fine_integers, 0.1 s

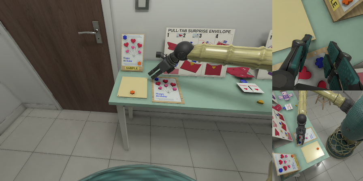R 729 -153 58, 40 44 -80, 74 -67 0, 36. Camera 133 -6 475, 73 -4 -68, -5 -100 0
72921,-15252,5756,-25258,-11153,-8395,3569

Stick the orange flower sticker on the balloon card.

70250,-11445,6825,-25269,-11441,-8158,3570
